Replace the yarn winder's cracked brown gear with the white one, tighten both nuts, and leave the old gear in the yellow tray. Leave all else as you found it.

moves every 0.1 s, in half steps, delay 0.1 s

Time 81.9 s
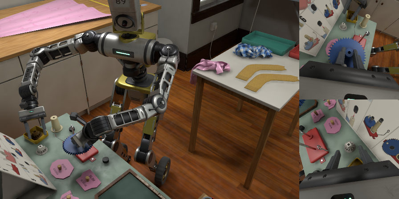C536 R374719473527571435408500462056e353671580 L428698448442570540557500582023e508676477

hold
R504508498500502500500
R506516494500506500500
R510526484500512500500
R510534474500516500500
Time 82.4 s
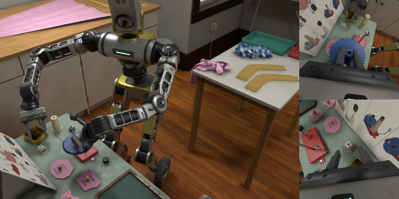C536 R375721472525571434406500465056e354672579 L428698448442570540557500582023e508676477

R510538468500512500500
R510536468e512516466
R508528474e510510472
R504516482
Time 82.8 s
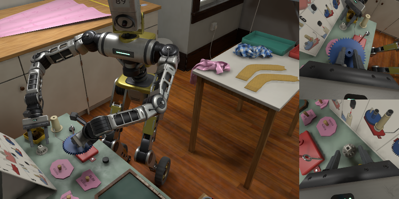C536 R377729466521571433404500471056e356676572 L427698448442570540557500582023e508676477

R502508492
hold
hold
R498500502500500500460
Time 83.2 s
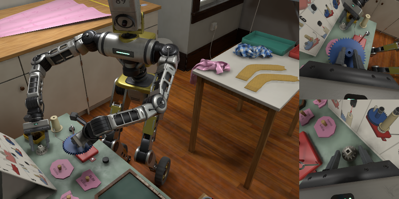C536 R378731464520571433404500471056e356677571 L428698448442570540557500582023e508676477

R498500502500500500460
R500500500500500500461
hold
hold
hold
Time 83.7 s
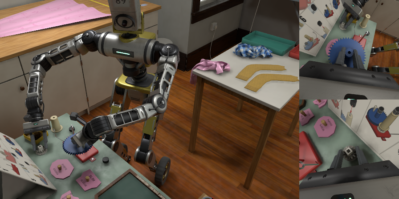C536 R378731464520571433404500471039e356677571 L428698448442570540557500582023e508676477

R500488500
R500472500
R502446500
R508426502
R520412506
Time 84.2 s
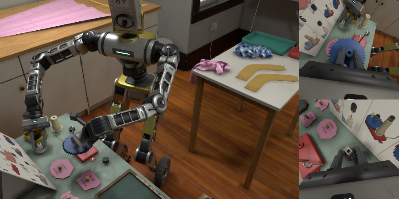C536 R378723464520571433404500471039e355673572 L427698448442570540557500582023e508676477

R534408510
R556416516
R572430521
R586446523
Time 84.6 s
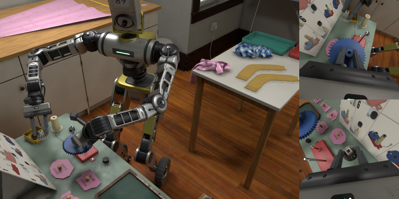C536 R387704467520571433404500471039e353668573 L428698448442570540557500582023e508676477

R592460525
R590472525e504494476
R584484525
R568494521
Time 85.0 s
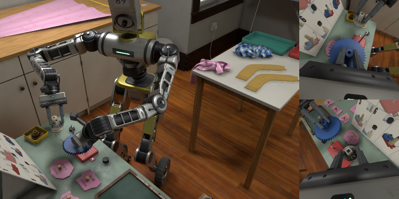C536 R406696472520571433404500471039e354667568 L428698448442570540557500582023e508676477

R552504514
R528512508
R510514504
R502510500
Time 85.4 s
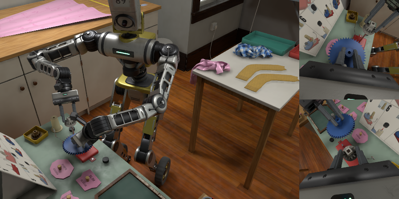C536 R415697475520571433404500471039e356669565 L428698448442570540557500582023e508676477

R500504500
hold
hold
R500502500
R500504500
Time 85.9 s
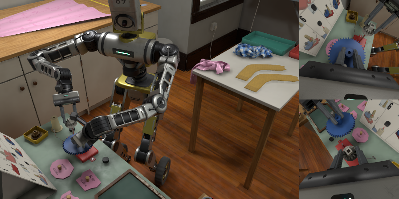C536 R415698475520571433404500471039e356669565 L428698448442570540557500582023e508676477

R500508502
R500512502
R500514500
R500514500
